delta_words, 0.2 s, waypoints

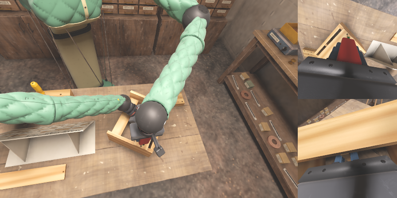R 110 788 306, 76 58 -30, -37 0 -93, 16. L 56 575 164, 1 100 1, -98 1 -20, 42. Base. Camera 868, 11 85 51, 99 -13 0

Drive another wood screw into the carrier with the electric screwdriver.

R right 0 tipaway 0 close 15 L right 1 down 16 away 1 cw 1 close 10 B500500500
